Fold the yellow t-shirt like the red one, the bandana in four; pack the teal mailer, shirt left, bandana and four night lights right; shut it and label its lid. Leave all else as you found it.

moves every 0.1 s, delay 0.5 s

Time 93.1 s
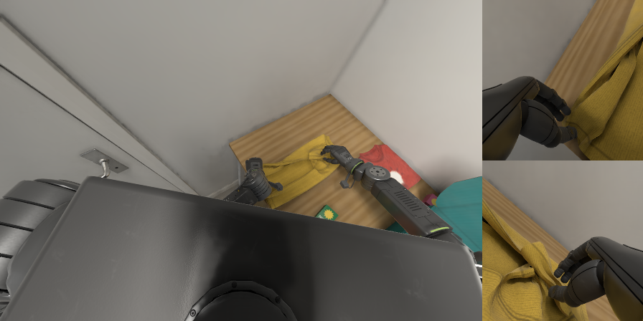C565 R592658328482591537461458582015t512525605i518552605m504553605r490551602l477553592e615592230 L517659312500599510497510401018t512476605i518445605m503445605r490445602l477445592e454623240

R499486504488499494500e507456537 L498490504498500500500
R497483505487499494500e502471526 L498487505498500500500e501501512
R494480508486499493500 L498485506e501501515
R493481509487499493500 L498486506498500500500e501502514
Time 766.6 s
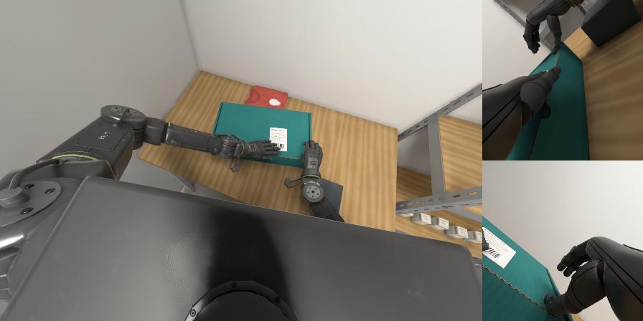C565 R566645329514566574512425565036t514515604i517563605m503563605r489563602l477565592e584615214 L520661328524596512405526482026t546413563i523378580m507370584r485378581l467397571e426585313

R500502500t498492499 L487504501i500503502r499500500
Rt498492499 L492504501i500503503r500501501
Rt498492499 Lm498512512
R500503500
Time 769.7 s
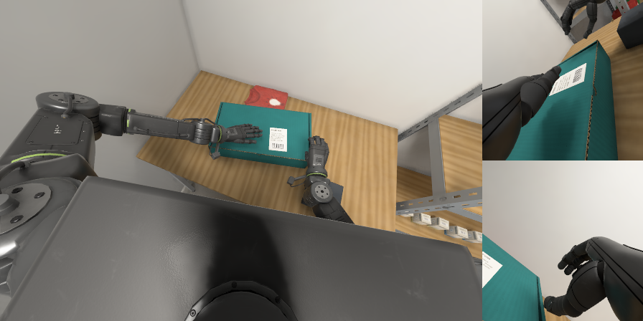C565 R566634327514567573512425565042t512512604i517567605m503567605r489567602l477569592e588612211 L502644336528596507412529461024t546413563i523380582m504371586r485378582l467397571e406572309

R511487489t500498500i500501500m500501500r500501500l500502500 L479494526492485493500
R512488488500501500500t500495500i500505500m500505500r500505500l500504499 L479495526493484493500
R514488487t500497500i500502500m500501500r500501500l500502499 L477497524493484494500
R515489486t500494500i500506500m500506500r500506500l500504498 L477497523493485494500
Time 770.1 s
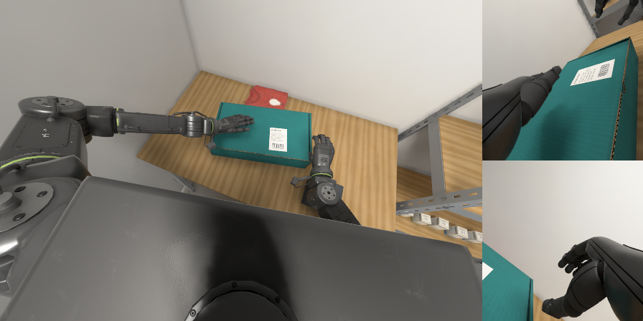C565 R568630325515567573513426566049t512509605i518570605m503571605r490571602l477573592e591610209 L496640344535594504423531444025t546413563i523379581m504371586r485378582l467397571e402571306

R516489485t500497500i500503500m500501500r500502500l500502499 L476499521492485494500
R517490485t500495500i500505500m500506500r500506500l500504498 L476501520492485494500
R518491484t500497500m500502500r500502500l500501500e509483484 L475504518492484494500
R519492483500501500500t500495500i500505500m500507500r500506500l500505498e508482483 L474507518493485494500
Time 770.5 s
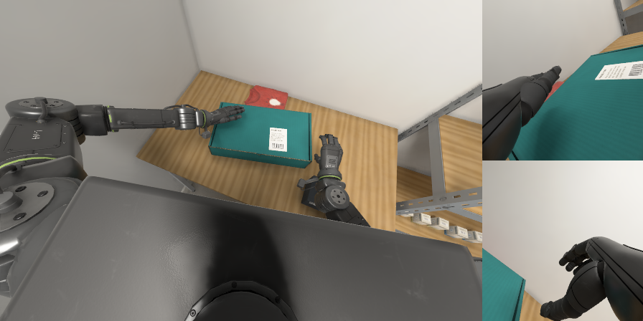C565 R571625321515567573513426565058t512504604i518574605m503574605r490575602l477577591e596606206 L489638353542591501436530429025t546413563i522379581m504371586r485378582l467397571e399570303

R520493482m500502500r500502500l500501500e507481482 L474510517493485494500
R519494483t501496499i500504499m500506500r500506500l500504498e507480483 L474512516493486494500
R519495484501501499500t501499500i500502500m500502500r500502500l500501499e506481484 L476513515494486494500
R517497485t500497499i500503499m500505500r500504500l499503498e504483486 L478513513494488495500
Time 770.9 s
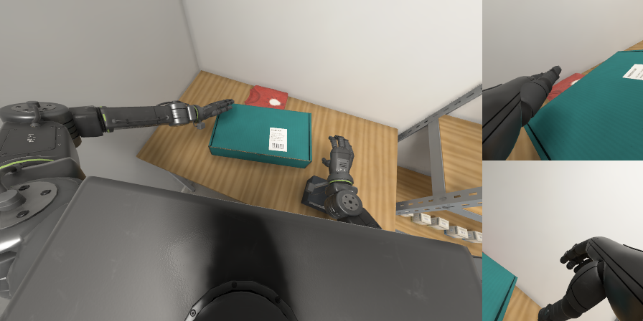C565 R576622317515567573514426566068t512499605i518580606m503579605r490579602l477580589e600600202 L482638360548588501452527416025t546413563i522379581m504371586r485378582l467397571e397570301

R515498486t500501500i500501500m500500499r500501499l499500500e502485487 L480512511495489496500
R513498488t500497499i500502499m500503499r500503499l500503499e501488489 L483510509496491497500
R511499490500501500500t500501500i500499500m500499500r500500499l500500501e500491491 L486509507497493498500
R509499492t500497499i500501499m500503500r500502500l500502499e499494493 L490506505498495498500
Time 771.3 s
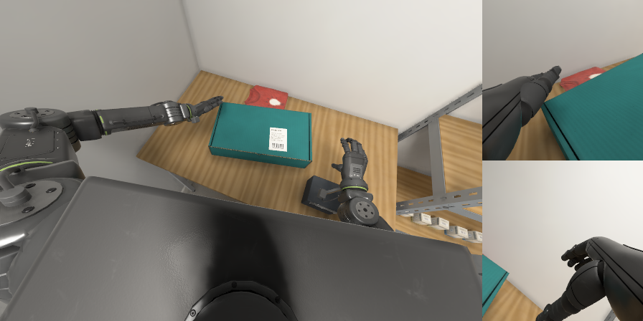C565 R583619311515567573514426566079t512493604i518585605m503584605r489585603l477584588e603593196 L473640367554584502469522407025t546413563i522379581m504371586r485378582l467397571e396573299

R506500494 L494504503
Rm500502500 L496502502499498499500
R502500498t500499500
hold
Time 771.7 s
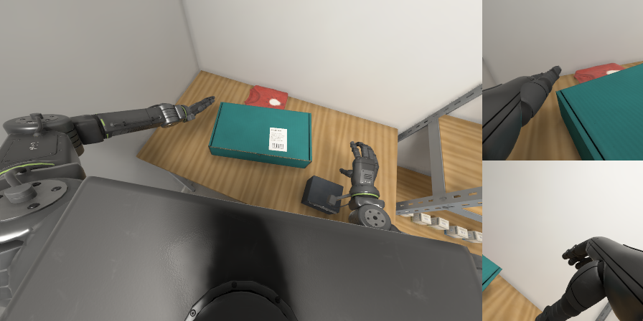C565 R588618307516567573514425565081t513492604i518588605m503587605r489588602l476586587e604587192 L466645371558581504483517403025t546413563i522379581m504371586r485378582l467397571e396575298

hold
hold
hold
Li500501500
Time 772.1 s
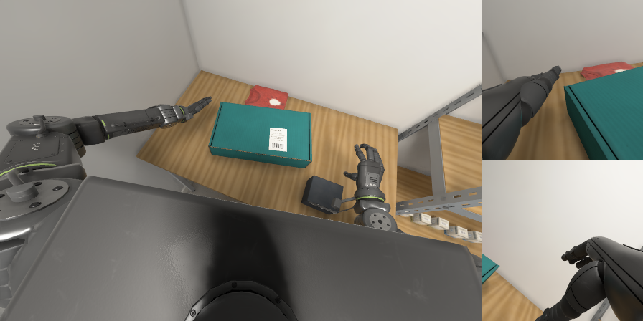C565 R591618305516567573515425565081t513490603i518585605m503590605r489590602l476588586e604586189 L464646373559580505488515402025t546413563i522379581m504371586r485378582l467397571e396576298

Lt504502501i500502503
Lt517518510i498509509m500506506r500502502
Lt517542526i497518515m500517513r502509509l502503504
Lt496565536i496525517m500531517r503517513l505508509
Lt460576531i497517511m500526512r504525516l508513512
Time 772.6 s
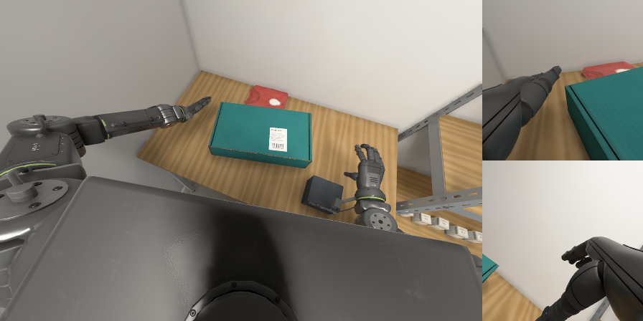C565 R591618305516567573515425565081t513489603i518586605m503590605r489590602l476588586e604586189 L464646373559580505488515402025t546413563i522379581m504371586r485378582l467397571e396576298

Lt452558515i499510505m500518506r502516509l507509508
Lt463532502i499507503m500510502r501513506
Lt483514497r501508503l502504503
Lt492505498
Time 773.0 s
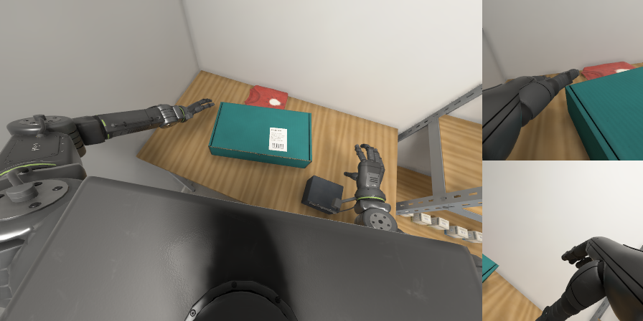C565 R591618305516567573515425565081t513489603i518586605m503590605r489590602l476588586e604586189 L464646373559580505488515402038t564440580i520393594m504383596r486384588l468398574e396576298

Lt498503499i500501501
hold
hold
hold
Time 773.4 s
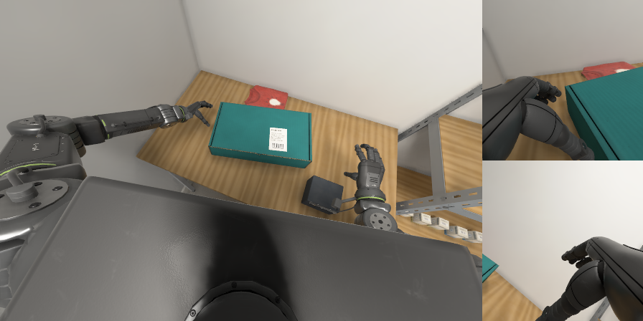C565 R591618305516567573515425565081t513489603i518586605m503590605r489590602l476588586e604586189 L464646373559580505488515402080t516507604i518409603m504408605r489406601l475409584e396576298

hold
L500502499
L501505499
L501510499501500500500
L502514499
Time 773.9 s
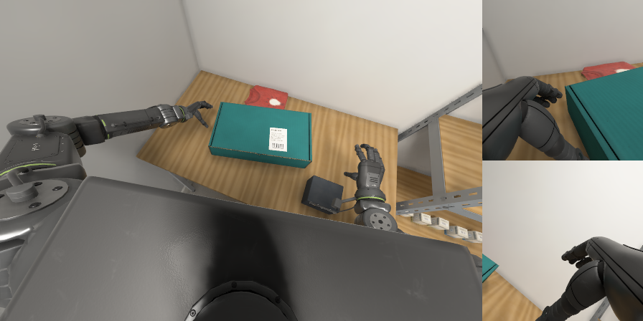C565 R591618305516567573515425565081t513489603i518586605m503590605r489590602l476588586e604586189 L464646373559580505488515402080t513511603i517411604m504410605r490410602l476412586e396576298

L502516499501499500500
L503517500501499500500
L503517499
L504516499502500500500
L506514499
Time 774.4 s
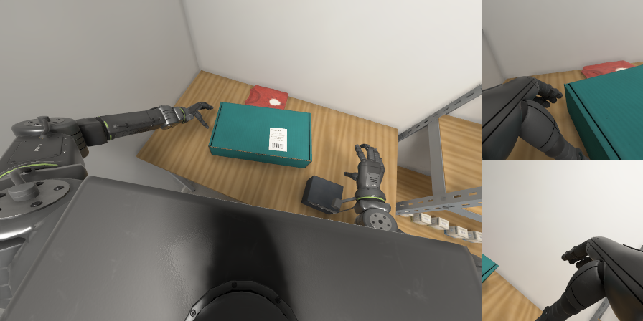C565 R591618305516567573515425565081t513489603i518586605m503590605r489590602l476588586e604586189 L464649373560580505488515402080t513511603i517411604m504410605r490410602l476412586e397577298

L507514498
L508511498
L507508497
L506504498
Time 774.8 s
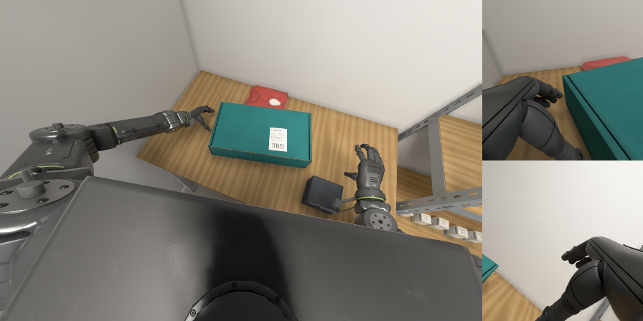C565 R591618305516567573515425565081t513489603i518586605m503590605r489590602l476588586e604586189 L465654373560580506489516402080t513511603i517411604m504410605r490410602l476412586e400582297

L506502498
L507500498
L508499498
L511499498
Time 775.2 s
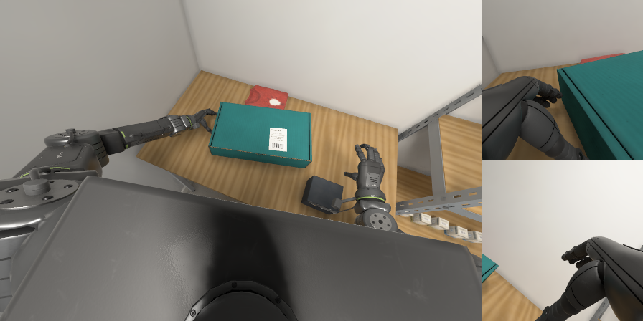C565 R591618305516567573515425565081t513489603i518586605m503590605r489590602l476588586e604586189 L467659373560580507488517402080t513511603i517411604m504410605r490410602l476412586e403587296

L514499497i501500500
L517499497500501500500
L519499496t502499500
L522499496500502500500
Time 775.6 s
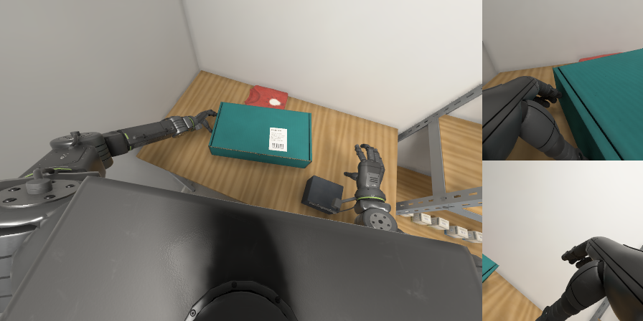C565 R591618305516567573515425565081t513489603i518586605m503590605r489590602l476588586e604586189 L469660372559580507489517402080t512511603i517411604m504410605r490410602l476412586e404589296

L523499496
L523499496
L523499495500501500500t502499500
L523499495500502500500i501501500
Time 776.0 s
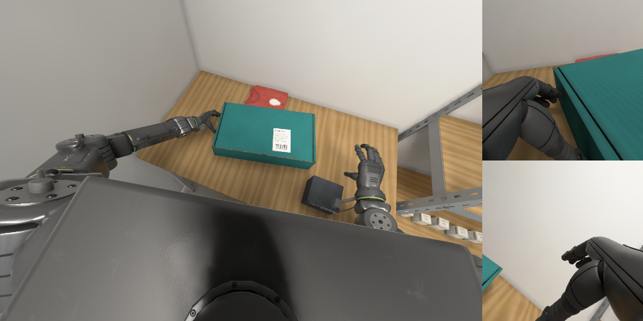C565 R591618305516567573515425565081t513489603i518586605m503590605r489590602l476588586e604586189 L474660372560580507488517402080t512511603i517411604m504410605r490410602l476412586e406591296

L523499496
L524499496t502498500
L523499496500501500500t502498501i501501501
L524499495t502497501e513506503
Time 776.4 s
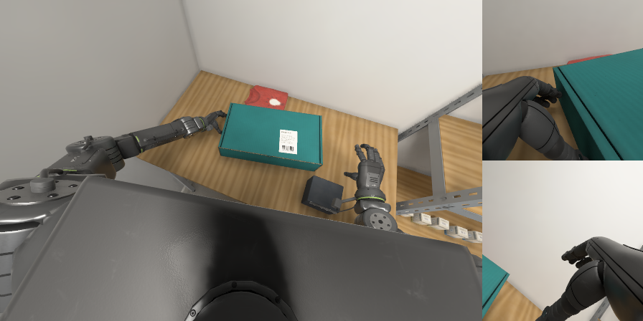C565 R591618305516567573515425565081t513489603i518586605m503590605r489590602l476588586e604586189 L481660371560580506486517402080t512510603i517410604m504410605r490410602l476412586e409593296

L523499495500502500500t502497501e513505504
L523499496t502497501e513505504
L521500496i500501500e513506503
L519500496500501500500t502500500
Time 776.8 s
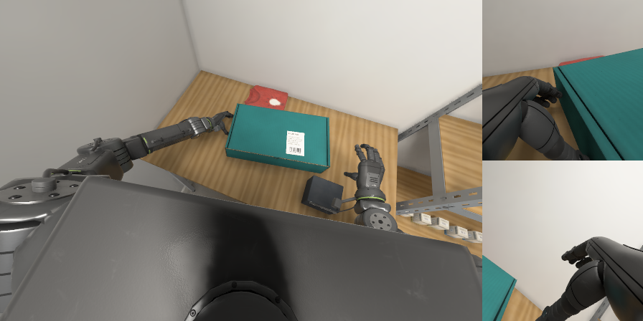C565 R591618305516567573515425565081t513489603i518586605m503590605r489590602l476588586e604586189 L489660370560580505485517403080t513509603i518411604m504410605r490410602l476412586e412596296

L517499496
L514499497501501500500
L511499498
Lt501500500i500502500
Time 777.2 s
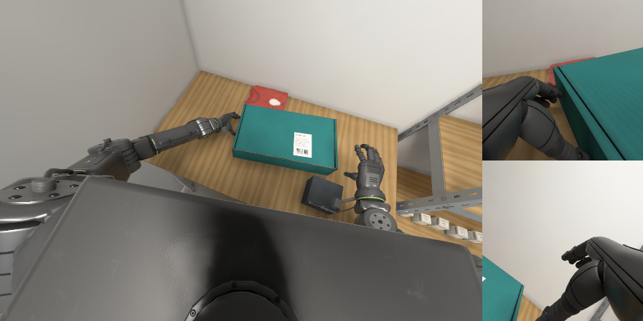C565 R591618305516567573515425565081t513489603i518586605m503590605r489590602l476588586e604586189 L497660368560580503483517403080t513506604i518411604m504410605r490410602l476412586e417598297

Li500503501
hold
R499499499 Li500503501
Li500505501
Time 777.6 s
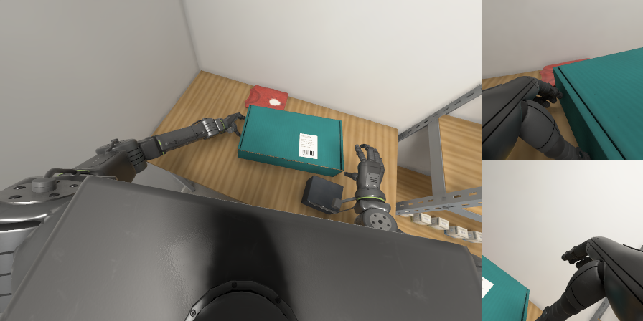C565 R591618305516567573515425565081t513489603i518586605m503590605r489590602l476588586e604586189 L502660367560580503482517403080t514506604i518412604m504410605r490410602l476412586e420600298

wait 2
Li500503501
Li500503501
Li500504501
hold
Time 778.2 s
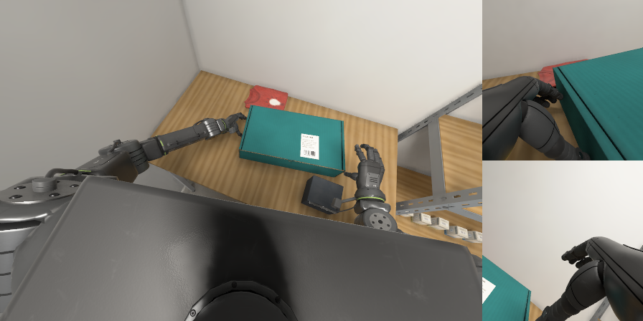C565 R591618305516567573515425565081t513489603i518586605m503590605r489590602l476588586e604586189 L503660367560580503482517403080t514507603i517416605m504410605r490410602l476412586e421601298

Lt500499500
hold
Li501502501
Lt499503500
Lt499504500
Li502501500
Li502500500
Li502499499
hold
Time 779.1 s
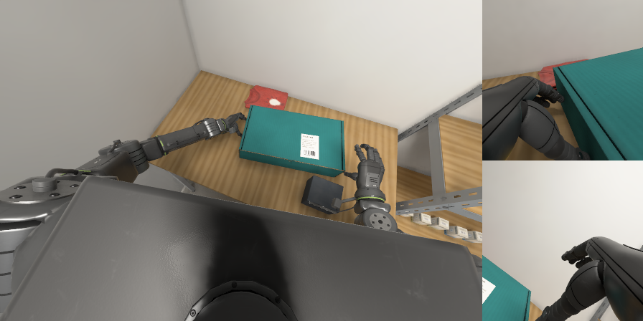C565 R591618305516567573515425565081t513489603i518586605m503590605r489590602l476588586e604586189 L503660367560580503482517403079t513506603i517419606m504410605r490410602l476412586e421601298

L502499498
L503499498500501500500i501501501
L507499498i501502501
L510500497
L515500496500501500500i501501500
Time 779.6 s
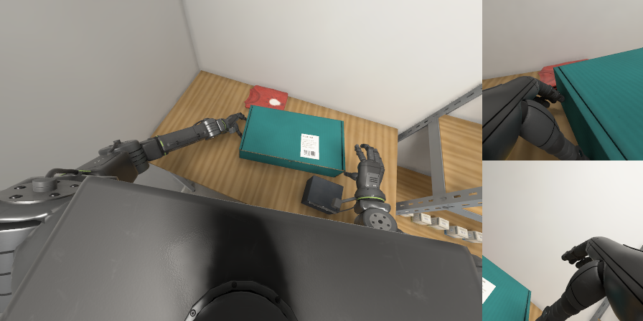C565 R591618305516567573515425565081t513489603i518586605m503590605r489590602l476588586e604586189 L503660367560580503482517403080t513510603i518419606m504410605r490410602l476412586e421601297

L518500495500502500500
L522499495i500501500
L523499495500502500500
L525499494500502500500i500502501
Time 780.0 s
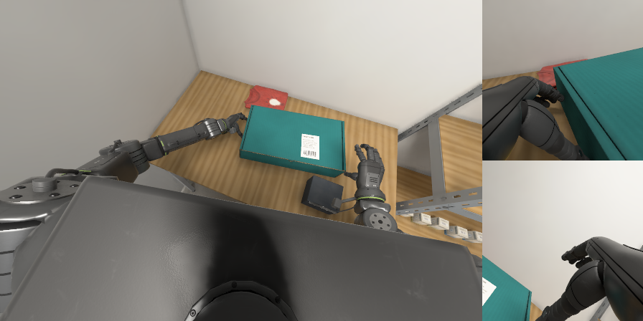C565 R591618305516567573515425565081t513489603i518586605m503590605r489590602l476588586e604586189 L504660367560580503482517403080t513510603i518418606m504410605r490410602l476412586e422601298

L525500494500502500500
L525500494500502500500i501501500
L525499494500502500500i501500499
L525499494i501499499
